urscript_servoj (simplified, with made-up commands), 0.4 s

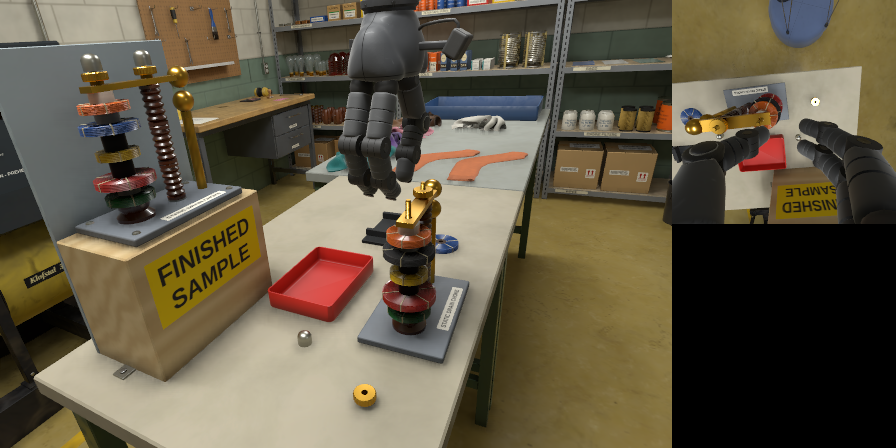R joints -19 120 29 128 -76 25 86, 542 -455 1151, 0 0 -100, 53 85 0, 36, tips 0 -30 177, 15 29 178, -15 29 178. Torso joints 703. Base. Camera 560 31 1306, 11 -91 -41, -99 -8 -8
servoj([-0.3360, 2.0967, 0.4978, 2.2394, -1.3324, 0.4394, 1.4975])
rq_move(194)
set_thumb([0.000, -0.030, 0.177])
set_index([0.015, 0.029, 0.178])
set_middle([-0.015, 0.029, 0.178])
set_torso([0.703])
set_base([0.000, 0.000, 0.0000])

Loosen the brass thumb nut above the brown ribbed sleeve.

servoj([-0.2222, 2.0047, 0.4276, 2.2228, -1.4489, 0.4363, 2.0702])
set_thumb([0.000, -0.031, 0.177])
set_base([0.000, 0.000, -0.0002])
